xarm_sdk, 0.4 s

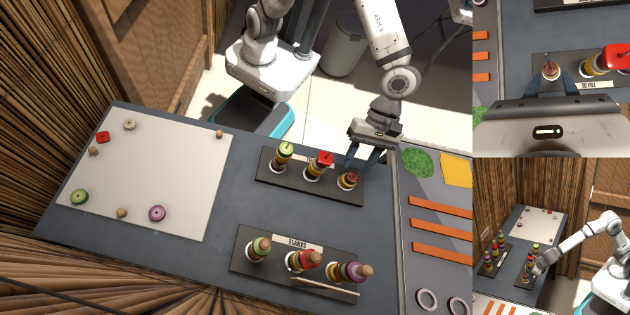R 420 539 86, 49 21 -84, 39 -92 1, 43. Camera 857 415 665, -39 -22 -89, -60 80 6
arm.set_servo_cartesian([420.0, 538.8, 85.7, 179.6, -32.4, 23.4])
arm.set_gripper_position(336)

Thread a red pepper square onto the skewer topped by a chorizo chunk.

arm.set_servo_cartesian([415.9, 468.6, 106.0, 179.6, -32.5, 18.8])
arm.set_gripper_position(406)
